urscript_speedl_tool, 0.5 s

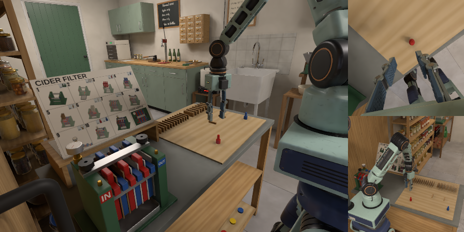R 177 321 780, 0 100 -1, 93 1 37, 50. Base. Camera 486, -2 38 93, 100 4 0

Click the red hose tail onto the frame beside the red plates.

speedl(in_tool([0.011, 0.042, 0.072, 0.00, -0.01, -0.13]), a=5)
rq_move(162)
set_base([0.000, 0.000, 0.000])
